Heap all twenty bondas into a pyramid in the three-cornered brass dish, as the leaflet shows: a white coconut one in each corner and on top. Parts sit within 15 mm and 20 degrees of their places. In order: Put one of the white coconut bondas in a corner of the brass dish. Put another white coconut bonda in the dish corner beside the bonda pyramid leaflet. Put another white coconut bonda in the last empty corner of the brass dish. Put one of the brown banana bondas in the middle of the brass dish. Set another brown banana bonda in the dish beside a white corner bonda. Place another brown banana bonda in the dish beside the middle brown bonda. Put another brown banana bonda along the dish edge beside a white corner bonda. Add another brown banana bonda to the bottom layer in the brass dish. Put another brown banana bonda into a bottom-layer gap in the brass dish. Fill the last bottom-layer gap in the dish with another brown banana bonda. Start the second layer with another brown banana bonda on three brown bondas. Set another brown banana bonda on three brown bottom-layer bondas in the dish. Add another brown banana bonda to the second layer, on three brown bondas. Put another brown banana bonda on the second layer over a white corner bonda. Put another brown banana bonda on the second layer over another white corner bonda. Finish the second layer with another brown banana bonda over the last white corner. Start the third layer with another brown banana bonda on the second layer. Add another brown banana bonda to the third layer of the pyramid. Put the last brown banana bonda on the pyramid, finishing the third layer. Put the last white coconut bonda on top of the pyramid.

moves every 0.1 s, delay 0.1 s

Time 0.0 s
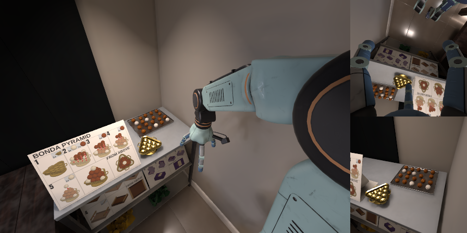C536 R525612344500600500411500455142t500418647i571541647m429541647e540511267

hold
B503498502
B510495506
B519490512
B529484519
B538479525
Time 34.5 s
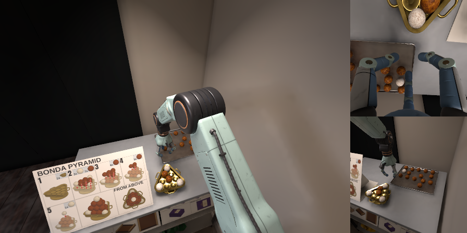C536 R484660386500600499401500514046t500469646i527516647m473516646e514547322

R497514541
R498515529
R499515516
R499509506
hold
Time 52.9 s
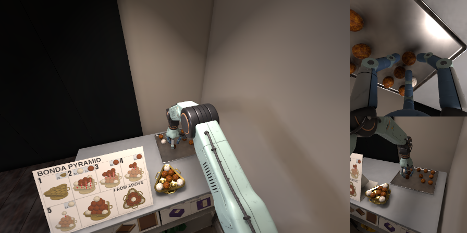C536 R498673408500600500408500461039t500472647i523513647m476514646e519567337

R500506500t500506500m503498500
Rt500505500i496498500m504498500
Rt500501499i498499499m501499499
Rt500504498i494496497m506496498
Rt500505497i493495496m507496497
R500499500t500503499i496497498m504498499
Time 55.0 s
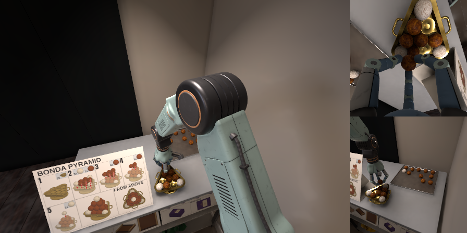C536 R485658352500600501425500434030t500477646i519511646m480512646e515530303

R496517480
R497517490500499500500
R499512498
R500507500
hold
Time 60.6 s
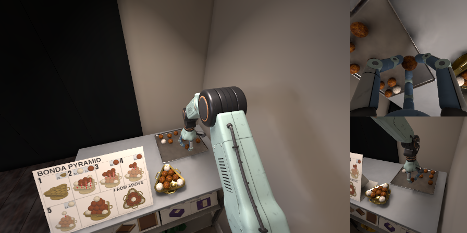C536 R519661391500600501430501428029t500479646i521512646m481511646e529542323

R481490452499503500500
R481491453499502500500
R481493453499502500500t500505498i494496497
R481495452499502500500
R481497452499502500500t500504498i495496498
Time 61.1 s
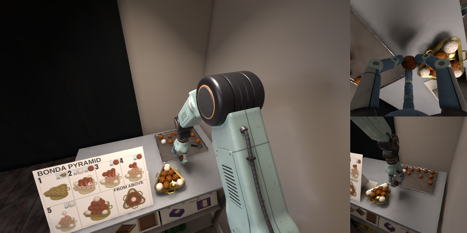C536 R508657365500600501427501432029t500479647i520512646m481511646e525529307

R481500454499502500500t500503499i496497499m504498499
R483505458t500504498i495497498m504497498
R486510465499501500500i496497498
R491515476t500503499m503498499
R495518486
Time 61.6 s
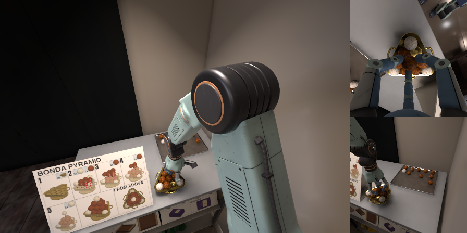C536 R499659342501600500425501434029t500479646i521512646m481511646e521525300

R497517493
R499513498
R500507500
hold
hold
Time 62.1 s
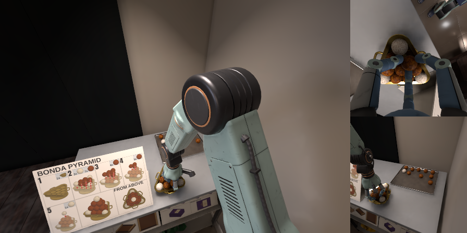C536 R498666340500600500425500434029t500479646i521512646m480511646e519528303

hold
hold
R501501501t500502499i497498499m503498499
R501501502t500501500i499499500m501500500
R501501502t500498500i501501500m499501500
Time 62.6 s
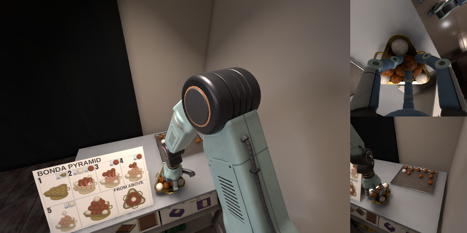C536 R498666340500600500425500434029t500479646i521512646m480512646e519528303

R501499501t500496500i503502500m497501500
R500492500t500492500i504502500m494502500
R501485501t500488500i507504500m491504500
R504483507500501500500t500492500i504502500m494503500
R508484515500502500500t500496500m497502500
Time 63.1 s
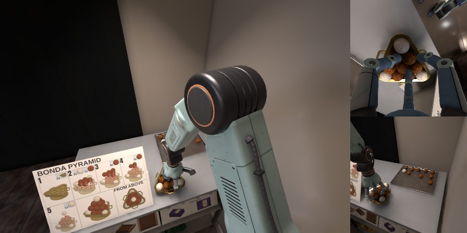C536 R498662341500600500425500434045t500470646i527515647m474515647e521526300

R514489528500504500500
R520494538500506500500t500501500
R523497543500508500500
R523499544501510500500
R524501544501511500500
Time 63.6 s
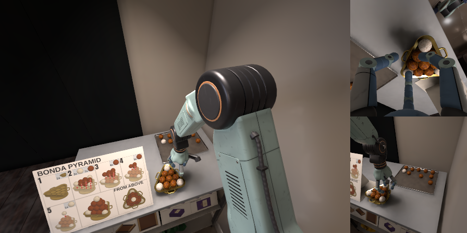C536 R508657359500600500418500443047t500469646i528516646m472516647e526529307

R524502544500512500500
R524502544500512499500
R524503544501512499500
R524504544501512500500
R524504544501513500500
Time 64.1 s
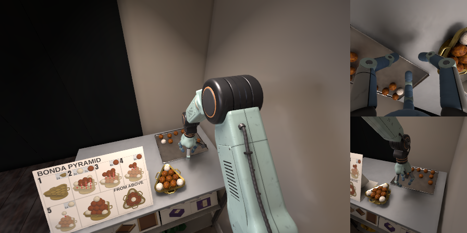C536 R520658381500600500408500461047t500469646i528516646m472516647e531537318

R523505545501512500500
R523506544501511500500
R523508543500510500500
R523509543500508499500
R521511540501506499500
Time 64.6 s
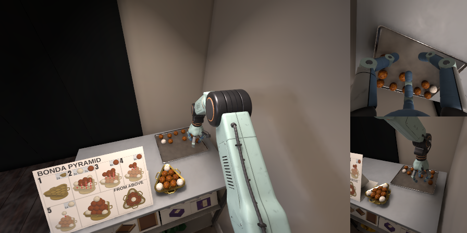C536 R534661405499600499402499482047t500469646i528516646m472516647e537552332

R517511534501504500500
R513512524
R508512515
R503507507
hold
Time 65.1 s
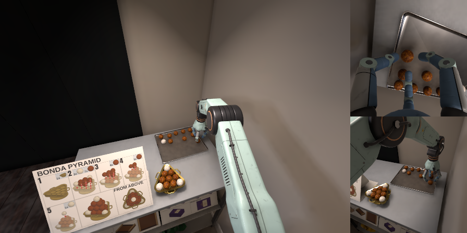C536 R543668421500600499401500488047t500469646i528516646m472516647e542571342

R500500500501500500500
hold
hold
R500510500t500504500i496498500m504498500
R499520500
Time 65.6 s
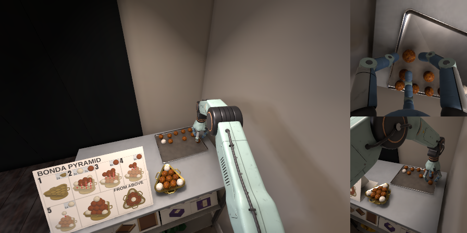C536 R543668422500600500401500488047t500469646i527516646m472516647e542571343

R499519500t500504500i496498500m504498500
R500512500t500504500i496498500m504497500
R500506500t500504500i496498500m504497500
Rt500504500i496498500m504497500
Rt500504500i496498500m504498500
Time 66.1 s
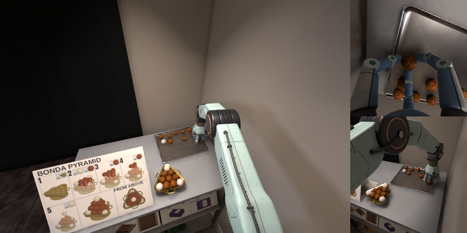C536 R543675422500600500401500488035t500475646i522513647m478513647e542575344

Rt500501500i499499500m501500500
Rt500503499i495497498m505497498
R500499500t500505498i493496497m508496497
R500494500
R498488498t500506498i492496497m508496497
